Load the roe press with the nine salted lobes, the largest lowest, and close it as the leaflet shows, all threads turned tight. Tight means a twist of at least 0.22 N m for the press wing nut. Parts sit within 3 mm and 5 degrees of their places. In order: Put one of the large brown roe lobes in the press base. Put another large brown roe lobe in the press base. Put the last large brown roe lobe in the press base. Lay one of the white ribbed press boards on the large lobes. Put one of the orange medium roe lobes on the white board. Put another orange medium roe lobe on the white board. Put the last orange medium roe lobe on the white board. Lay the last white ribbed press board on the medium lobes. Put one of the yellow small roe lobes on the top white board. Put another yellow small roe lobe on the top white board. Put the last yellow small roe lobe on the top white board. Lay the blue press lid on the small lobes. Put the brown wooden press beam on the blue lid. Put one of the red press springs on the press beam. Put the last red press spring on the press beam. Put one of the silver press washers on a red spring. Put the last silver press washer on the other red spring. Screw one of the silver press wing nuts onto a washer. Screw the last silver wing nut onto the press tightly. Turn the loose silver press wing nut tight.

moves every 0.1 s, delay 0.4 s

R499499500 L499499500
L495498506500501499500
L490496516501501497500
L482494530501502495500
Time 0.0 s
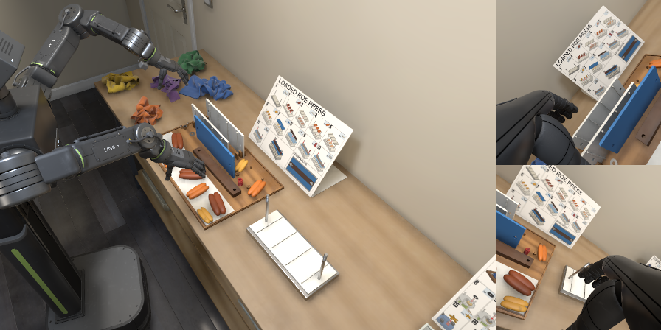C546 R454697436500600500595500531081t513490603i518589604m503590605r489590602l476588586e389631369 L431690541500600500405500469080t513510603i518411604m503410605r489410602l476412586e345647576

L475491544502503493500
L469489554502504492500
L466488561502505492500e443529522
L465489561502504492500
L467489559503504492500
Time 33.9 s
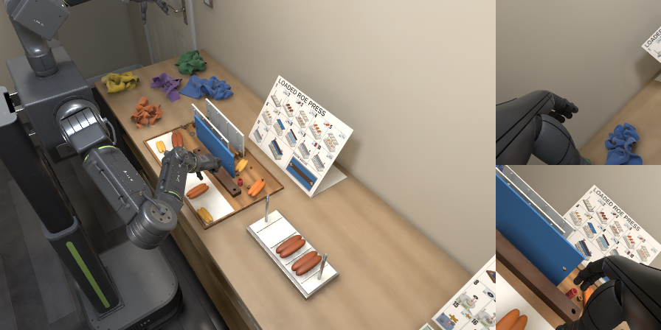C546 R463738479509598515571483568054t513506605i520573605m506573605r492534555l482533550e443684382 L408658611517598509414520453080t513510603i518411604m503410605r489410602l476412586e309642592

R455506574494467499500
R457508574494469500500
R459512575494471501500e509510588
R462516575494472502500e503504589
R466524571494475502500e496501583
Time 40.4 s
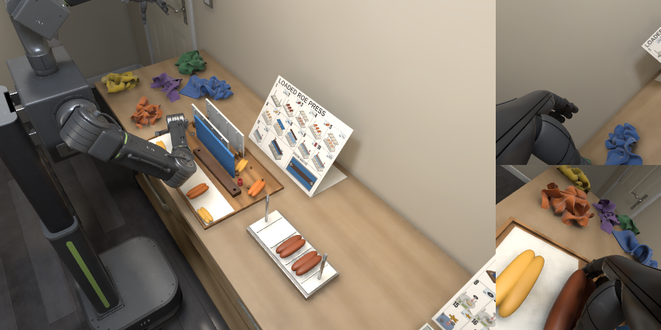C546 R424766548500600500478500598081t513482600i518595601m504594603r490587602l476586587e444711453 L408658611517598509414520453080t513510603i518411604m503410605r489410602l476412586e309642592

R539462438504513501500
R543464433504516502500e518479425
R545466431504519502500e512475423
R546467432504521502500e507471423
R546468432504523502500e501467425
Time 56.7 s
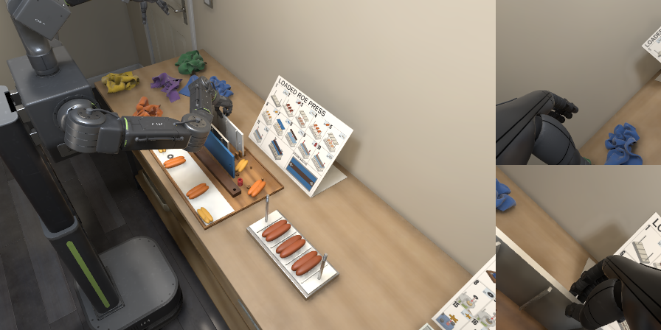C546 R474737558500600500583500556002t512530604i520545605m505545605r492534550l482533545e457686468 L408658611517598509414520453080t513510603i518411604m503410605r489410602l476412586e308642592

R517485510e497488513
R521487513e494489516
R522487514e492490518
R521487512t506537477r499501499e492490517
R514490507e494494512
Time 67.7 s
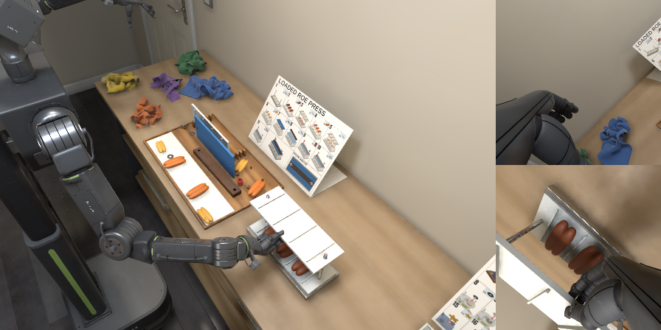C546 R525734407581484556512599511002t513529604i519544605m505544605r491536547l482535543e412719395 L396658603517598509414520454080t513510603i518411604m503410605r489410602l476412586e296642585

R499522500
R499519500
R499514500
R499508500
hold
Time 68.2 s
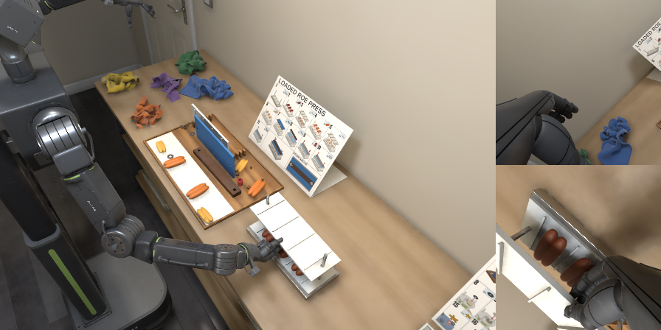C546 R525743407581484556512599511002t513529604i518544605m505544605r491536547l482535543e413720397 L396658603517598509414520454080t513510603i518411604m503410605r489410602l476412586e296642585

hold
hold
Rt506539476i497483491
hold
R499499500500500500500t502522491i498491496m499489494
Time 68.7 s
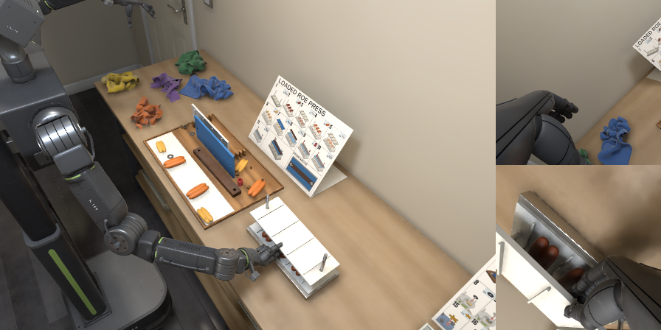C546 R525749407581484556512599511002t513529604i518544605m505544605r491536547l482535543e414720399 L396658603517598509414520454080t513510603i518411604m503410605r489410602l476412586e296642585

Rt501500500i499500500m500499500
Rt500499500i499501500m500501500
Rt500499500i500502500m499502500
R499498500t500500499i500502499m500502499
Rt500499500i500502500m500502500
Rt499498499i500505500m500506500r500498502l500499502
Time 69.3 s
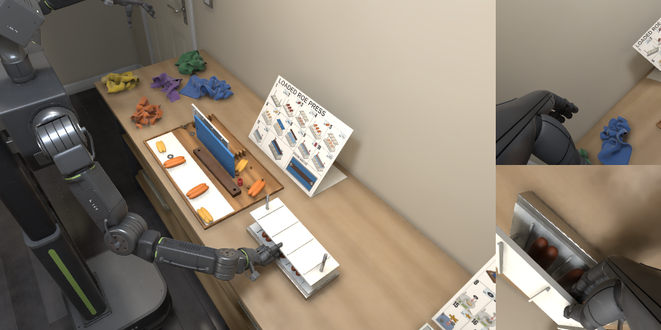C546 R525749407581485556511599511004t513528605i518545605m507544605r491536547l482535543e414720399 L396658603517598509414520454080t513510603i518411604m503410605r489410602l476412586e296642585

Rt499499500i501505500m499506500r501497503l501498503
R498501499t499501500i501505500m499506500r500499505l501498505
R497503498i501503500m499502500r500500503l500500503
R495506497i501501500m500499500r500499503l500500503
R495507496i501499500r500500502
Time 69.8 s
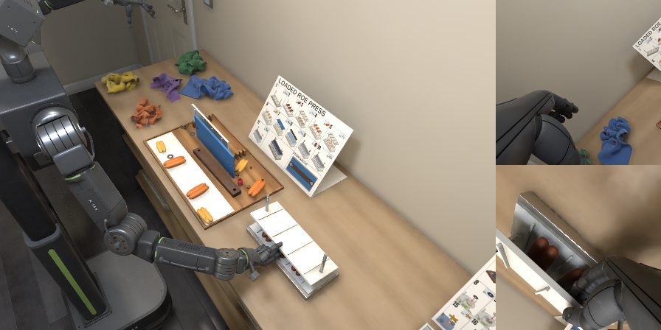C546 R525749407581484556511599511011t513525604i519549605m506549605r491535547l482535543e414720399 L396658603517598509414520454080t513510603i518411604m503410605r489410602l476412586e296642585

R493506494r500500502l501499502
R490505492i500498500m500497500l500500501
R486503490i499498500m500497500r500500502l500500501
R483500488m500497500
R483498489m500497499
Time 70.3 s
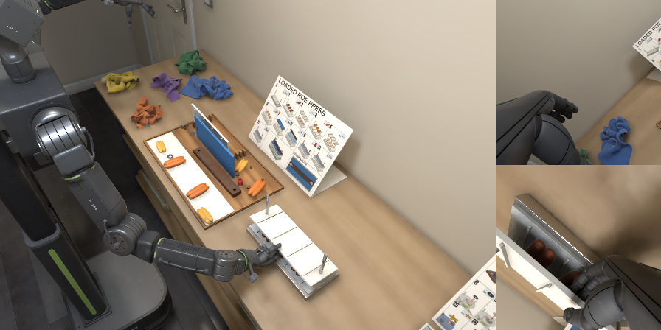C546 R524751406581484556511599511016t512526605i520555605m505555605r492533553l482533549e413721399 L396658603517598509414520454080t513510603i518411604m503410605r489410602l476412586e296642585

hold
R494498496m500501500
hold
hold
hold
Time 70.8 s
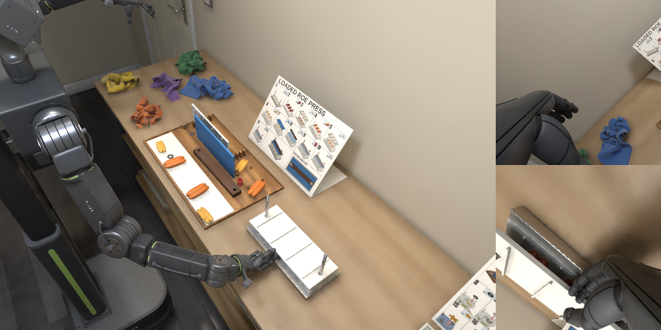C546 R519752402581485556511599511013t512526605i520553605m505551605r492533556l482533550e409722397 L396658603517598509414520454080t513510603i518411604m503410605r489410602l476412586e296642585

hold
hold
R499500499
hold
hold
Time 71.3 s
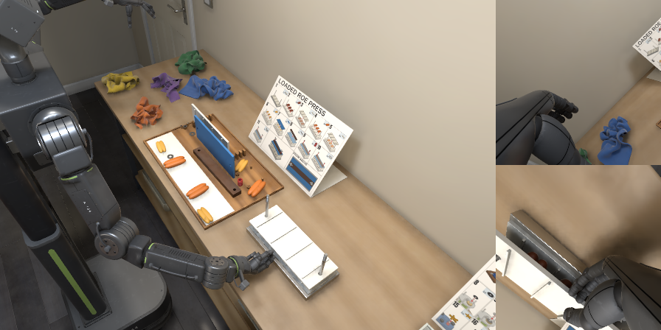C546 R518751401581484556511599511013t512526605i520552605m505552605r492533556l482533550e408722397 L396658603517598509414520454080t513510603i518411604m503410605r489410602l476412586e296642585

hold
R493487498497497500500t500494500i500505500m500506500e492497488
R485474498493494500500t500489500i500511500m500511500e484495480
R475460507487487501500t500484500i500516500m500516500
R468455521482481502500t500484500i500516500m500515500
R467460537478475503500i500510500m500510500
R471470548476472503500
R478481555475470501500
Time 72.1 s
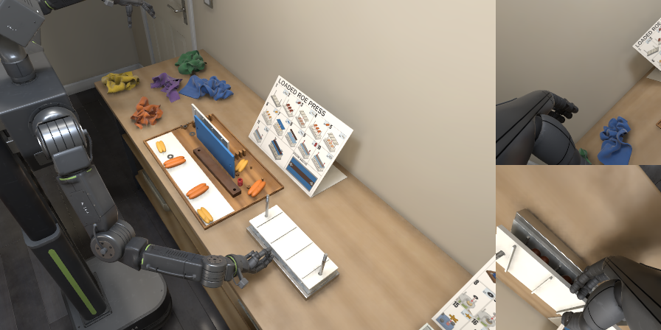C546 R515747401580487559511599507029t512519605i520560605m505560605r492533556l482533550e406722394 L396658603517598509414520454080t513510603i518411604m503410605r489410602l476412586e296642585

R484489557474470499500
R488494558474470497500e527478485
R491498557474470496500e533473485
R494501556473471494500e538474491
R497503555473472492500
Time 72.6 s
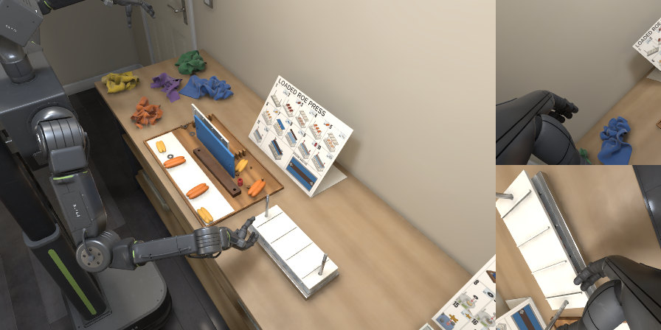C546 R504735418556511582510597480055t512505605i520573605m505573605r492533556l482533550e401717383 L396658603517598509414520454080t513510603i518411604m503410605r489410602l476412586e296642585

R500505555472473490500e543480509
R502506554472474489500e545481515
R504508554472475488500e544485524
R506510553471476487500e542488531
R508512553471478485500e538495541
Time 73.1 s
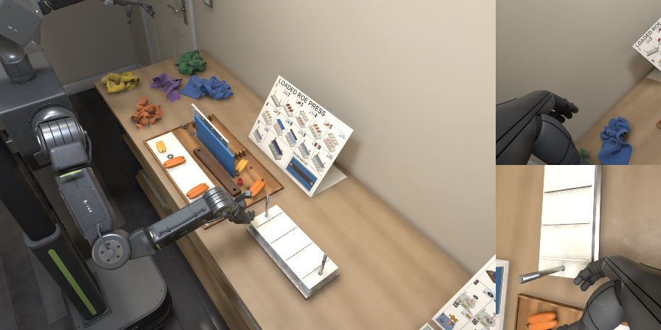C546 R500736441524541588530583454055t512505605i520573605m505573605r492533556l482533550e413708379 L396658603517598509414520454080t513510603i518411604m503410605r489410602l476412586e296642585

R510514553470480484500
R512517554469482483500
R514520554468484483500
R516525552468485483500
R516529547469487484500
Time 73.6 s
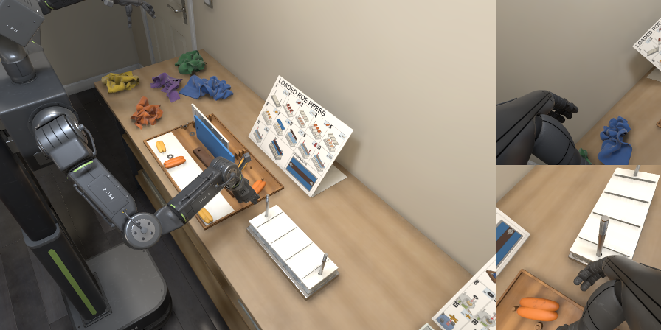C546 R502742462506570571560554441055t512505605i520573605m505573605r492533556l482533550e430703389 L396658603517598509414520454080t513510603i518411604m503410605r489410602l476412586e296642585

R513529536474489487500
R509526523480491490500
R505518511487494494500
hold
hold
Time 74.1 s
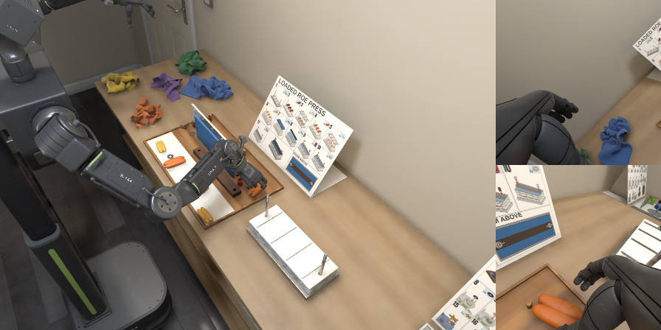C546 R508752481512592537580514441055t512505605i520573605m505573605r492533556l482533550e439706413 L396658603517598509414520454080t513510603i518411604m503410605r489410602l476412586e296642585

hold
hold
hold
hold
hold
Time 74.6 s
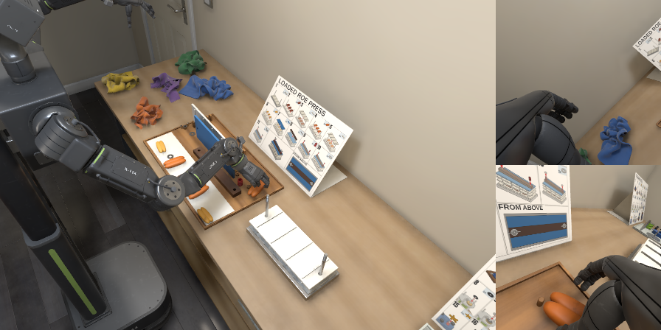C546 R510758485516596524584500446055t512505605i520573605m505573605r492533556l482533550e439707424 L396658603518598509414520454080t513510603i518411604m503410605r489410602l476412586e296642584

R500500499
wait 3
R500505500500502500500
R500512501500503500500
R500516501
R499516500
R499511499
hold
